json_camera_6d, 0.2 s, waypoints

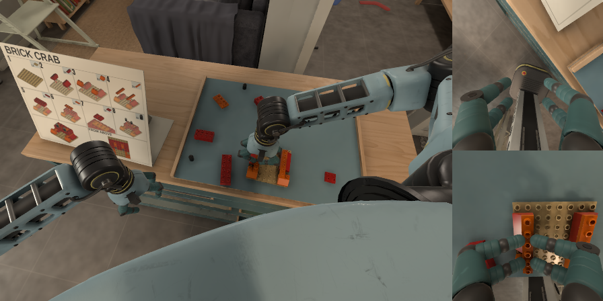R 99 24 639, -1 44 90, 97 23 -10, 6, tips 19 -11 108, 19 11 108, -19 11 108, -19 -11 108. L -225 126 553, 0 45 89, 79 -54 28, 49, tips 18 33 131, 19 -33 131, -19 -33 131, -19 33 131. Base. Head -19 63. Camera 1446, 0 -45 -89
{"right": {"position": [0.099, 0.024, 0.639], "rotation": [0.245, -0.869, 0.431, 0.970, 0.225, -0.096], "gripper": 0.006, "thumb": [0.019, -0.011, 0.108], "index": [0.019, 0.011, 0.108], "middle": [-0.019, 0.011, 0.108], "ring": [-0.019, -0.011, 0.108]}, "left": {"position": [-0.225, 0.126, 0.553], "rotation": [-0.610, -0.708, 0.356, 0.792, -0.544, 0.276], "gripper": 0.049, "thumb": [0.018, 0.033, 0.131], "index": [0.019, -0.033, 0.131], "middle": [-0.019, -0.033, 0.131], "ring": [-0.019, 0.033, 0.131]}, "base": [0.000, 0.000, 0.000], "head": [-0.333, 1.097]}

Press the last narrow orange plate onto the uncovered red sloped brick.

{"right": {"position": [0.101, 0.025, 0.640], "rotation": [0.245, -0.869, 0.430, 0.969, 0.226, -0.096], "gripper": 0.000, "thumb": [0.019, -0.009, 0.107], "index": [0.019, 0.008, 0.106], "middle": [-0.019, 0.008, 0.106], "ring": [-0.019, -0.008, 0.106]}, "left": {"position": [-0.225, 0.126, 0.553], "rotation": [-0.614, -0.703, 0.359, 0.790, -0.547, 0.277], "gripper": 0.050, "thumb": [0.018, 0.033, 0.131], "index": [0.019, -0.033, 0.130], "middle": [-0.019, -0.033, 0.131], "ring": [-0.019, 0.033, 0.131]}, "base": [0.000, 0.000, -0.001], "head": [-0.332, 1.097]}
